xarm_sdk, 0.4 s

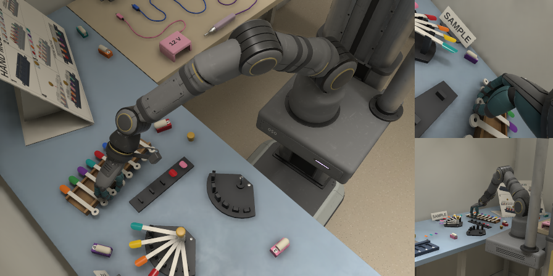R 578 -247 824, 5 0 -100, 100 -6 5, 12, tips 13 26 105, 18 51 106, 3 51 106. Base. Camera 742 186 1717, -42 -34 -84, -64 77 1
arm.set_servo_cartesian([578.0, -246.8, 824.4, 177.1, -0.2, 86.6])
arm.set_gripper_position(132)
arm.move_thumb(13.0, 25.9, 104.8)
arm.move_index(17.5, 51.1, 105.8)
arm.move_middle(3.4, 50.8, 106.1)
base.move(0.0, 0.0, 0.0)

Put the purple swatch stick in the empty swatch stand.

arm.set_servo_cartesian([578.0, -246.8, 831.1, 177.1, -0.2, 86.6])
arm.set_gripper_position(0)
arm.move_thumb(13.0, 33.7, 101.9)
arm.move_index(17.6, 46.4, 104.1)
arm.move_middle(3.4, 48.0, 104.2)
base.move(0.2, 0.0, 0.0)
